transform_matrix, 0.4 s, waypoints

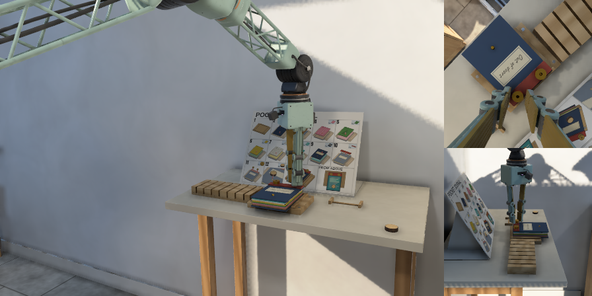R 1001 -331 85, 0 0 -100, 80 60 0, 32. Base. Camera -139 -732 423, 85 50 -19, 50 -87 -4
matrix: -0.604 0.797 -0.001 1.001 0.797 0.604 0.003 -0.331 0.003 0.001 -1.000 0.085; gripper: 0.032
base: 0.000 0.000 0.000

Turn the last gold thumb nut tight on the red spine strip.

matrix: -0.602 0.798 -0.002 1.001 0.798 0.602 -0.003 -0.331 -0.001 -0.004 -1.000 0.084; gripper: 0.000
